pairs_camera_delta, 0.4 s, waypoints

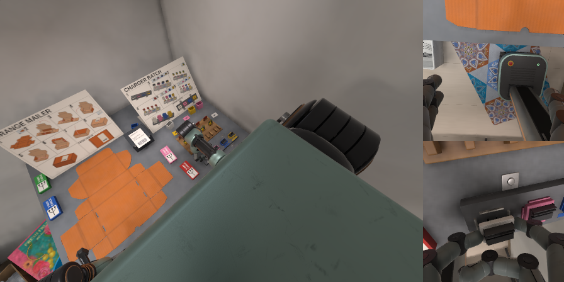R -25 84 844, 37 56 75, 74 -66 12, 9, tips 0 -21 137, 12 31 148, -12 -21 97. L -333 434 529, 0 50 86, 72 -60 35, 126, tips 0 75 145, 12 -74 147, -12 -74 147. Base. Camera 817, 0 -50 -86

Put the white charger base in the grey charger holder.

R: position x=+0 y=-1 z=-1 rotation rx=-0.2 ry=-0.1 rz=+0.1 grip=-9 thumb thumb_x=+0 thumb_y=+4 thumb_z=-1 index index_x=+0 index_y=-10 index_z=-2 middle middle_x=+0 middle_y=+0 middle_z=+0 | L: position x=+0 y=-1 z=+0 | base forward=+0 left=+0 turn_left=+0.0
